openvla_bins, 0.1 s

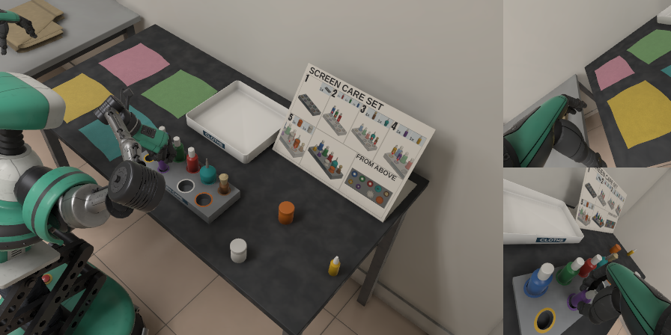R -267 -30 1407, 2 65 76, 100 5 -7, 17, tips 15 30 124, 24 61 126, 6 62 125, -10 43 56, -22 42 51. L -767 -412 1568, -1 66 75, -56 62 -55, 96, tips 15 12 123, 21 -106 124, 4 -106 125, -13 -107 122, -28 -104 102. Base. Camera 1124, 1 -66 -75

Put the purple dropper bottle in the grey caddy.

128 128 129 129 128 128 6 128 128 128 128 128 128 128 128 128 128 128 128 128 128 128 128 128 128 128 128 128 255 128 128 128 128 128 128 128 128 128 128 128 128 128 128 128 128 128 128
